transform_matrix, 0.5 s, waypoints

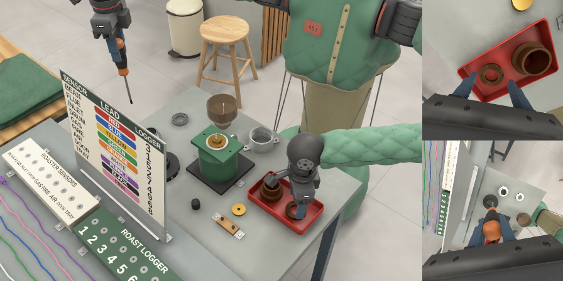R 768 -304 403, 0 1 -100, -91 -41 -1, 29. L 699 179 44, 0 0 -100, -80 -60 0, 68. Camera 1343 394 989, -55 -42 -72, -56 83 -5
right matrix: 0.408 -0.913 0.004 0.768 -0.913 -0.408 0.006 -0.304 -0.004 -0.006 -1.000 0.403; gripper: 0.029
left matrix: 0.603 -0.798 -0.002 0.699 -0.798 -0.603 -0.004 0.179 0.002 0.004 -1.000 0.044; gripper: 0.068

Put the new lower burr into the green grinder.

right matrix: 0.408 -0.913 0.005 0.768 -0.913 -0.408 0.007 -0.305 -0.004 -0.007 -1.000 0.403; gripper: 0.023
left matrix: 0.602 -0.798 0.000 0.678 -0.798 -0.602 -0.004 0.091 0.003 0.002 -1.000 0.119; gripper: 0.077
